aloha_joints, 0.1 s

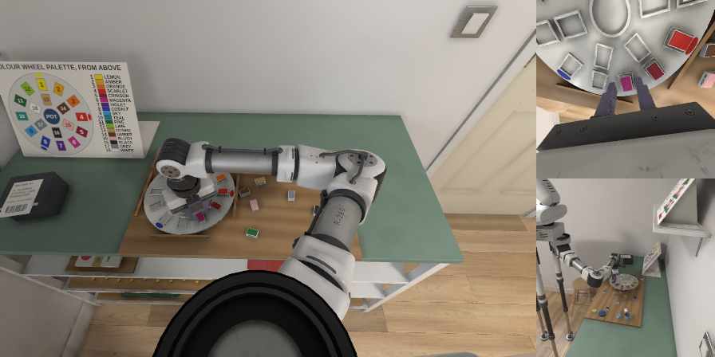R joints 43 76 -97 123 75 -91 58, 609 138 54, 0 1 -100, 38 -92 0, 33. Torso joints 686. Base. Head -7 53. Camera 243 -9 669, 60 -7 -80, -12 -99 0
[0.753, 1.332, -1.697, 2.154, 1.301, -1.594, 1.020, 0.30, 0.686, 0.000, 0.000, 0.000, -0.121, 0.926]

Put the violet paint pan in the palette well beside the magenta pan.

[0.689, 1.359, -1.637, 2.055, 1.353, -1.606, 0.890, 0.30, 0.686, 0.000, 0.000, 0.000, -0.120, 0.926]
